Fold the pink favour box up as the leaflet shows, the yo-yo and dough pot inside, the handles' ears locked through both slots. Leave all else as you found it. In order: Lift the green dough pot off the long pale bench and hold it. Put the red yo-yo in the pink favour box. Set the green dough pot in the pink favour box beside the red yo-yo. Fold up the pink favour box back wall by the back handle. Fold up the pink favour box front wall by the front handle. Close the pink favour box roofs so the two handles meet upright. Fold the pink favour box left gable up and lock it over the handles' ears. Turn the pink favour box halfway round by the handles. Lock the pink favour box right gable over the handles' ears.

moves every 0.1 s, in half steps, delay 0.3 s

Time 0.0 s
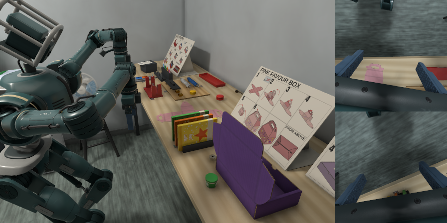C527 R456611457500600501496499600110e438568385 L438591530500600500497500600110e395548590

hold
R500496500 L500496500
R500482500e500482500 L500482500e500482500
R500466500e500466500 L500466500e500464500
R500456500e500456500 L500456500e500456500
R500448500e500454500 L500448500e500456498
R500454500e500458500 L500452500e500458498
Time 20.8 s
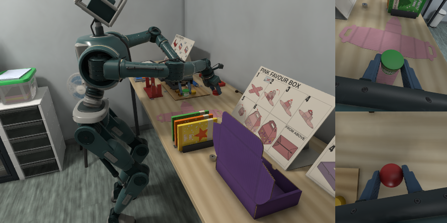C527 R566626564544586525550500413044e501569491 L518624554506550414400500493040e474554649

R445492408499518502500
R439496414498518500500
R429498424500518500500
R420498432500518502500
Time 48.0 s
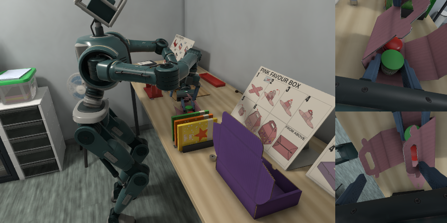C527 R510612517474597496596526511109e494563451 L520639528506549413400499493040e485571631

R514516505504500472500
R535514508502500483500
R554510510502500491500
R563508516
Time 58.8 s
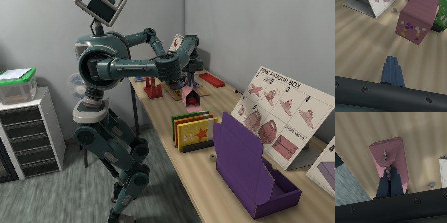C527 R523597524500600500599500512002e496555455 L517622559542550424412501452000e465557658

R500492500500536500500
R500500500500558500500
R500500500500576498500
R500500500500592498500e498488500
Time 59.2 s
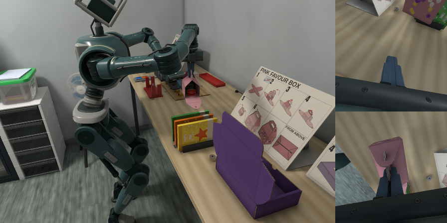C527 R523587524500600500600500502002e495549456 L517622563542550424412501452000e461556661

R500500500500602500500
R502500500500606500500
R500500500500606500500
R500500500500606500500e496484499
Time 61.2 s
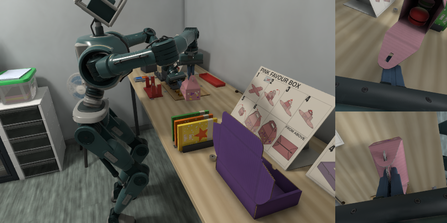C527 R523593524500600500401500488002e493541456 L517622558542550424412501452000e464557659

R500550500 L502500483
R500548500 L503500477
R500544500 L502498473
R498540499 L503498469
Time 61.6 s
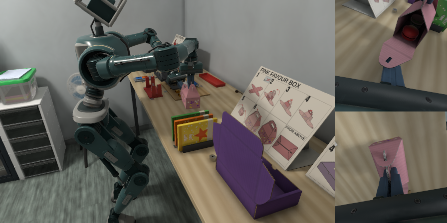C527 R523604524500600500401500488002e494547455 L518622556542550424412501452000e466557658

R500536500 L504500466
R500530500 L504500464
R500524500 L504500464
R500518500 L504500466
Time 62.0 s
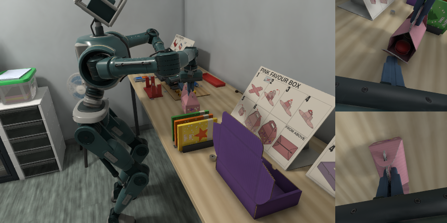C527 R523614524500600500401500488002e495551455 L518622550541550424412501452000e470557654

R500514500 L502500467
L501500471
R500502500 L503500477
hold
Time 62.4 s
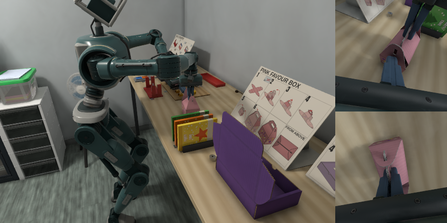C527 R523619524500600500401500488002e496554455 L519622542541550424412500452000e475558648

hold
L500500500
hold
hold
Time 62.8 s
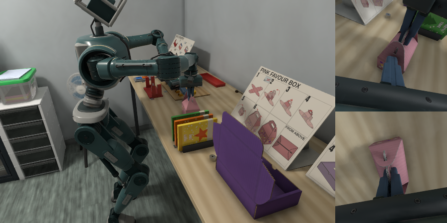C527 R523620524500600500401500488002e496555455 L520622538542550424412500452000e478558644

L501500496
L500500492
L501500487
L501498487
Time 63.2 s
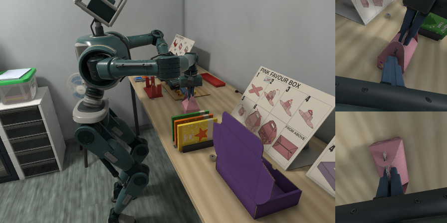C527 R523620524500600500401500488002e496555455 L520622538542550424412500452000e478559644

L502498489
L501500487
R500500500 L500500500500500500500
hold
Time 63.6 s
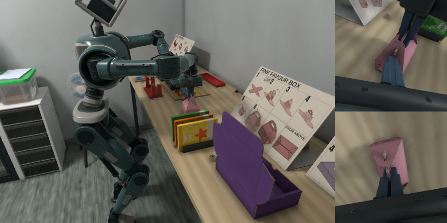C527 R523620524500600500401500488002e496555455 L520622536542550424412500452000e480558642

hold
hold
hold
hold
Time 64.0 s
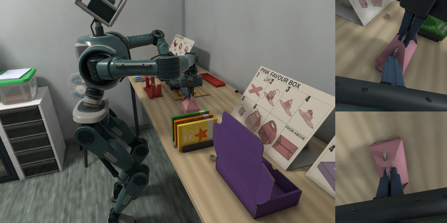C527 R523620524500600500401500488002e496555455 L520622536542550424412500452000e480558641

R500500500500500500527 L499498502
L494494518
L488488536498502500512
L484480545
L481476541500500500523
L481476531
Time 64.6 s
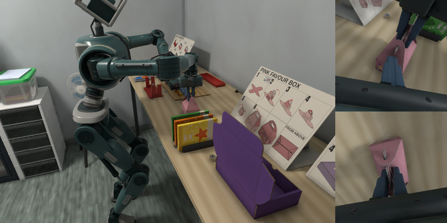C527 R523620524500600500401500488016e496555455 L519622537542550424412500452000e479558643

R500498500500500500506 L481476525500500500518
R500482500 L483476523
R500462500500500500515 L483476523500500500517
R500442500 L482478521
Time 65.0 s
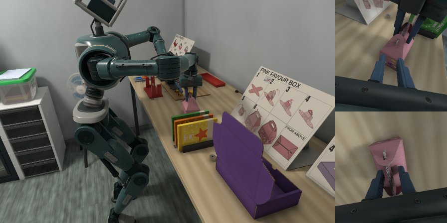C527 R523620524500600500401500488029e496555455 L515617546541550424412500453024e472553651

R500430502500500500512 L484478520500500500514
R502424500 L484478520
R502428500500500500505 L485480516
R500446500 L492490510
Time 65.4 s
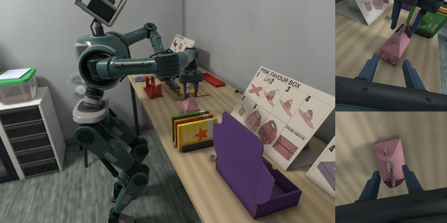C527 R523612524500600500401500488046e495551455 L511611551541550424412500453050e467548656

R500466500
R502482500
hold
hold
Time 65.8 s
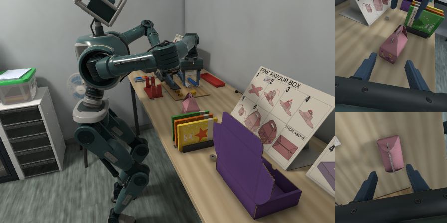C527 R523597524500600500401500488059e494545455 L508607554541550424412500453060e462544658

hold
hold
hold
hold
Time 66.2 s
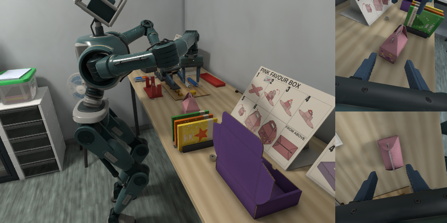C527 R523594524500600500401500488059e494544455 L508608554541550424412500453060e462544658

hold
hold
hold
hold
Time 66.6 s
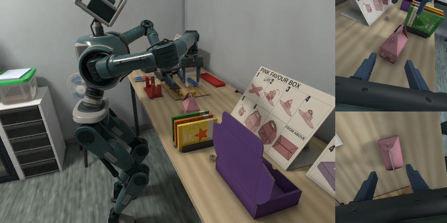C527 R523595524500600500401500488059e494544455 L508608554541550424412500453060e462544658

hold
hold
hold
hold
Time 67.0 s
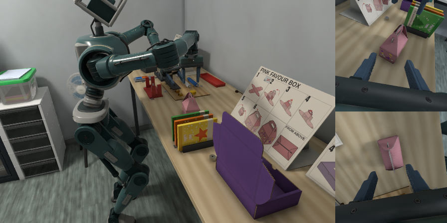C527 R523595524500600500401500488059e494544455 L508608554541550424412500453060e462544658

done
